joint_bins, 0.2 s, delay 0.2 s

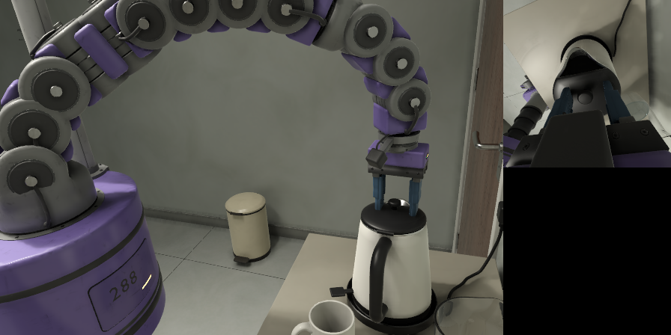R joints -50 20 18 13 -18 21 -53, 582 297 233, 0 1 -100, 98 -18 0, 52. Torso joints 234. Camera 592 -364 603, -39 84 -38, 92 37 -12

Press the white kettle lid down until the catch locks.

131 124 126 129 125 131 132 196 128
